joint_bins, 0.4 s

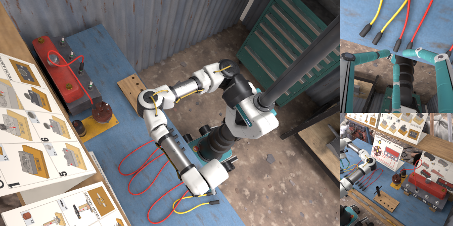R joints 100 4 -81 98 -74 96 14, 321 157 129, -19 3 -98, -13 -99 -1, 30, tips 0 -22 200, 18 11 200, -18 11 200. Torso joints 275. Camera 664 140 1218, -29 -28 -91, -87 47 13

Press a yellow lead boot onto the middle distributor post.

115 110 121 107 128 117 133 44 128 128 128 128 128 128 128 128 128 128
